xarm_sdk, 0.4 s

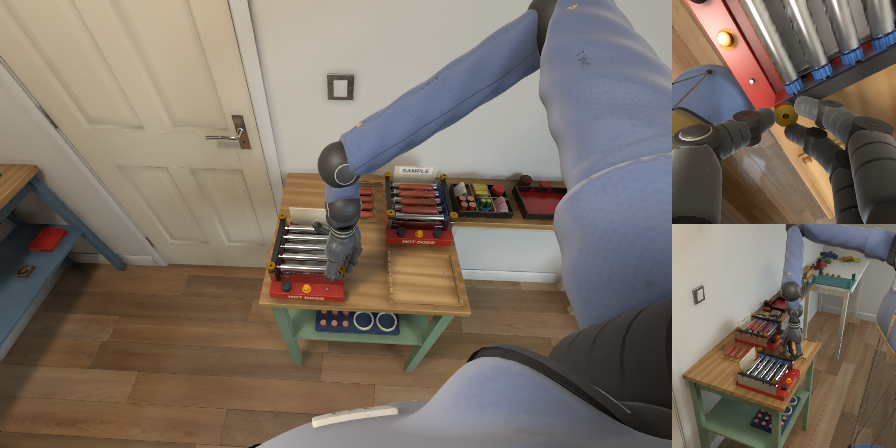R 541 -192 123, 1 -1 -100, 59 -81 1, 14, tips 0 -21 176, 15 20 178, -15 12 178. Base. Head -19 51. Camera 128 -32 868, 59 -20 -78, -33 -94 0
arm.set_servo_cartesian([540.8, -191.7, 122.8, 179.3, 0.0, 36.0])
arm.set_gripper_position(77)
arm.move_thumb(0.0, -20.5, 175.9)
arm.move_index(15.2, 19.9, 178.0)
arm.move_middle(-15.2, 11.5, 177.5)
base.move(0.0, 0.0, 0.0)
head.move(-19.1, 50.8)

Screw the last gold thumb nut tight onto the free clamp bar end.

arm.set_servo_cartesian([542.0, -192.4, 121.8, 179.4, 0.3, 74.4])
arm.set_gripper_position(0)
arm.move_thumb(0.0, -17.6, 175.0)
arm.move_index(15.2, 16.7, 176.3)
arm.move_middle(-15.2, 10.9, 177.4)
base.move(0.0, 0.1, 0.0)
